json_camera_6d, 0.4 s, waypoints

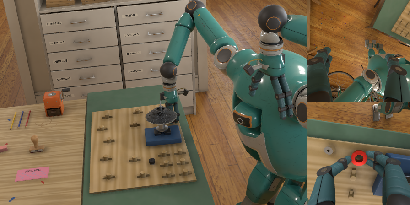R 82 70 2108, 8 89 45, 28 41 -87, 32, tips 0 -25 145, 12 25 146, -12 24 146. L 314 -2 1277, 7 88 47, -42 -40 81, 126, tips 0 75 145, 12 -74 147, -12 -74 147. Base. Camera 1092, -7 -88 -47
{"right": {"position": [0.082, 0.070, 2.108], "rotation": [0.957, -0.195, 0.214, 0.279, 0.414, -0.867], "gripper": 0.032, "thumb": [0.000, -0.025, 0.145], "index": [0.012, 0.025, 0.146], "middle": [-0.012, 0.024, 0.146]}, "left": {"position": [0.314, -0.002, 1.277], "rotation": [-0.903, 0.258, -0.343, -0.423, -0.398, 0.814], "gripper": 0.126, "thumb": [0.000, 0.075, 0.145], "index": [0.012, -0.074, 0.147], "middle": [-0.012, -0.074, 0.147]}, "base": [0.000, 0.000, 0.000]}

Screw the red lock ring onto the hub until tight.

{"right": {"position": [0.074, 0.008, 2.069], "rotation": [0.787, -0.340, 0.515, 0.611, 0.313, -0.727], "gripper": 0.017, "thumb": [0.000, -0.015, 0.142], "index": [0.012, 0.016, 0.144], "middle": [-0.012, 0.016, 0.144]}, "left": {"position": [0.314, -0.002, 1.277], "rotation": [-0.903, 0.258, -0.343, -0.423, -0.398, 0.814], "gripper": 0.126, "thumb": [0.000, 0.075, 0.145], "index": [0.012, -0.074, 0.147], "middle": [-0.012, -0.074, 0.147]}, "base": [0.000, 0.000, 0.000]}
